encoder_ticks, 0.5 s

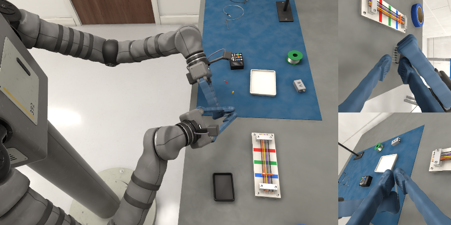R joints 19 31 -27 122 33 -64 -104, 625 -145 978, 88 33 -35, 10 -84 -53, 2. L joints 44 6 -35 82 -134 87 -3, 595 -121 959, 9 -84 -53, -37 -53 77, 14. Camera 409 -544 1642, 5 57 -82, 96 -26 -12
2268,2399,1745,3433,2419,1319,870,2,2554,2120,1653,2984,519,3034,2009,14

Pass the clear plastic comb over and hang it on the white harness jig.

2299,2394,1741,3416,2445,1251,886,0,2516,2190,1685,3082,537,3046,2027,14
